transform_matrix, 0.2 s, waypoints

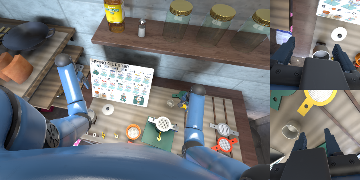R 494 -258 900, 0 0 -100, -62 -78 0, 46. L 457 445 1030, 0 0 -100, 0 -100 0, 94. Base. Camera 95 13 1734, 48 10 -87, 19 -98 0
right matrix: 0.783 -0.622 -0.002 0.494 -0.622 -0.783 0.003 -0.258 -0.004 -0.001 -1.000 0.900; gripper: 0.046
left matrix: 1.000 0.000 0.001 0.457 0.000 -1.000 0.001 0.445 0.001 -0.001 -1.000 1.030; gripper: 0.094
base: 0.000 0.000 0.000

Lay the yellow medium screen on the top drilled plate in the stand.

right matrix: 0.676 -0.737 -0.002 0.509 -0.737 -0.676 0.003 -0.258 -0.004 -0.001 -1.000 0.894
